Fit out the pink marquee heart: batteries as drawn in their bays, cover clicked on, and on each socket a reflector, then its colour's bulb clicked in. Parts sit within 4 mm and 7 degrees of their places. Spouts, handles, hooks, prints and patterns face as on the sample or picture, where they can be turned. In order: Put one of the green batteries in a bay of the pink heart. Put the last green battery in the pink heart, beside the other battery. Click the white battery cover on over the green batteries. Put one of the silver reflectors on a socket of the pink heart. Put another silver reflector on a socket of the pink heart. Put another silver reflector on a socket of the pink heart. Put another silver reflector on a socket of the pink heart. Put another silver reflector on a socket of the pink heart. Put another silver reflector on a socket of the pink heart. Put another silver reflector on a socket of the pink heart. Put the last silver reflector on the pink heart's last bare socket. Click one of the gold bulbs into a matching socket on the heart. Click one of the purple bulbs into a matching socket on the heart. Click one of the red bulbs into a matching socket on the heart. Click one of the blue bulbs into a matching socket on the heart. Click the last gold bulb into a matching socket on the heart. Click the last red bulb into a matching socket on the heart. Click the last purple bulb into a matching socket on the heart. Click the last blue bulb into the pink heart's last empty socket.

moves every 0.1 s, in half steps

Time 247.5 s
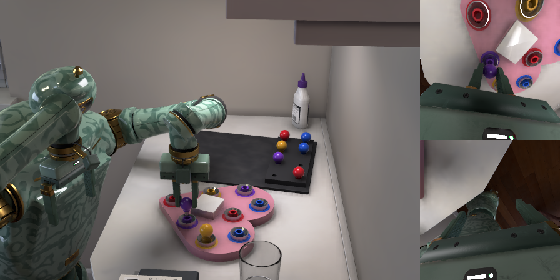C526 R427664503499600500454500411110e386633448 L484683533499600500600501492029e500650601

L498498501499500498500
hold
hold
hold
hold
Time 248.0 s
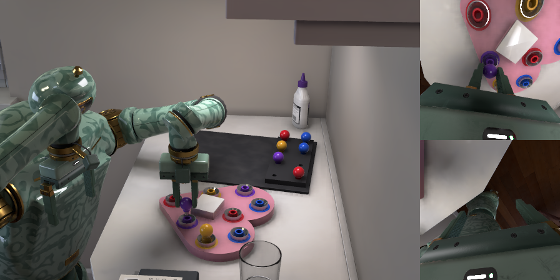C526 R427664503499600500454500411110e386633448 L484682533500600500600500492029e500650601

L501506502
L502516503
L501522502
L498524501
